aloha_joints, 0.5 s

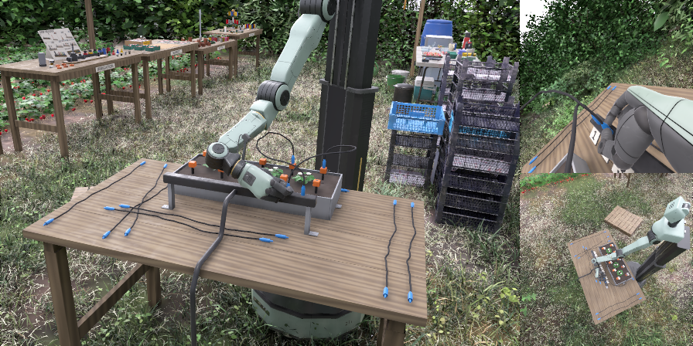R joints -21 36 35 63 -96 -36, 448 374 905, -88 21 -43, 27 96 -8, 0, tips 21 43 128, 25 66 132, 8 54 76, -13 51 68. Torso joints 734. Base. Camera 1266 1436 1507, -51 -77 -38, -84 54 3
[-0.359, 0.633, 0.606, 1.100, -1.672, -0.623, 0.00, 0.021, 0.043, 0.128, 0.025, 0.066, 0.132, 0.008, 0.054, 0.076, -0.013, 0.051, 0.068, 0.734, 0.000, 0.000, 0.000]

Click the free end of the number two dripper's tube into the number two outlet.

[-0.359, 0.686, 0.467, 1.094, -1.631, -0.702, 0.00, 0.026, 0.068, 0.113, 0.030, 0.041, 0.114, 0.008, 0.054, 0.076, -0.013, 0.051, 0.068, 0.734, 0.000, 0.000, 0.001]
